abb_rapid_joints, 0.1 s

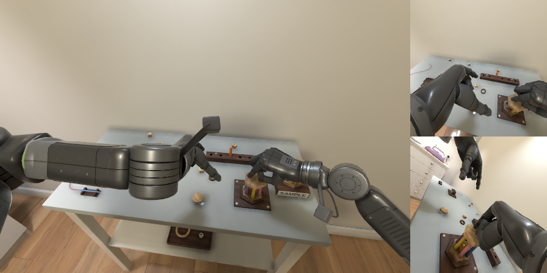R joints 44 42 -37 109 89 -42 -33, 509 -65 93, 25 52 -82, 34 74 58, 0, tips 21 44 80, 17 48 124, 6 44 74, -9 33 67, -22 38 60. L joints 96 39 -84 133 41 -91 134, 475 56 173, 31 -50 -81, -86 -50 -2, 61, tips 15 5 125, 15 -98 126, 6 -44 74, -10 -40 66, -22 -39 60. Torso joints 192. Base. Head 8 31. Camera 157 12 525, 76 12 -64, 14 -99 -2
T_ROB_R: MoveAbsJ [43.9,42.1,-37.3,108.5,88.7,-42.3,-33.1], vmax, fine, tool0;
T_ROB_R: g_MoveTo 0.0;
T_ROB_R: Set_thumb [21.1,44.1,80.2];
T_ROB_R: Set_index [17.2,47.6,124.4];
T_ROB_R: Set_middle [6.0,43.7,74.1];
T_ROB_R: Set_ring [-9.2,33.1,67.2];
T_ROB_R: Set_little [-22.3,38.3,59.8];
T_ROB_L: MoveAbsJ [96.0,39.0,-83.8,133.2,41.1,-90.7,133.9], vmax, fine, tool0;
T_ROB_L: g_MoveTo 61.3;
T_ROB_L: Set_thumb [15.0,5.3,124.9];
T_ROB_L: Set_index [15.2,-98.2,125.7];
T_ROB_L: Set_middle [6.0,-43.6,74.2];
T_ROB_L: Set_ring [-10.2,-39.9,66.0];
T_ROB_L: Set_little [-21.7,-38.9,59.7];
Set_torso [192.3];
Set_base [0.0,0.0,0.0];
Set_head [7.9,31.5];

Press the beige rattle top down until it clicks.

T_ROB_R: MoveAbsJ [44.8,44.7,-35.4,110.8,90.4,-43.9,-31.3], vmax, fine, tool0;
T_ROB_R: Set_thumb [21.2,44.1,80.7];
T_ROB_R: Set_index [17.7,46.6,124.5];
T_ROB_R: Set_middle [6.0,43.7,74.8];
T_ROB_R: Set_ring [-9.8,32.7,67.0];
T_ROB_R: Set_little [-22.3,38.4,59.7];
T_ROB_L: MoveAbsJ [96.1,38.9,-83.7,133.4,41.2,-90.9,134.0], vmax, fine, tool0;
T_ROB_L: g_MoveTo 61.6;
T_ROB_L: Set_thumb [14.9,5.4,124.9];
T_ROB_L: Set_middle [6.1,-43.2,73.7];
T_ROB_L: Set_ring [-10.2,-39.9,65.9];
T_ROB_L: Set_little [-21.4,-38.8,59.7];
